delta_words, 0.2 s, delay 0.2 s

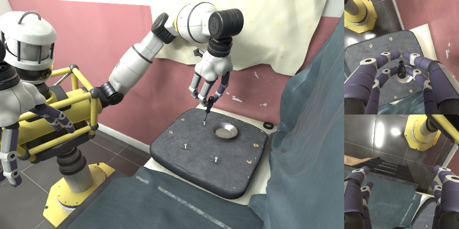R -445 455 445, 0 100 0, 24 0 97, 202, tips 29 -117 235, 29 116 235, -29 116 235, -29 -116 235. L 157 437 757, -5 96 26, 78 -13 61, 11, tips 29 19 235, 29 -18 235, -29 -22 235, -29 24 235. Camera 672, 0 58 82, 100 0 0

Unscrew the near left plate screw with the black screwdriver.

R right 0i500500500m500500500r500500500 L left 10 down 6 near 15 tipaway 2 ccw 40 tipright 9 open 1t500500500i500500500m500548474r500450474
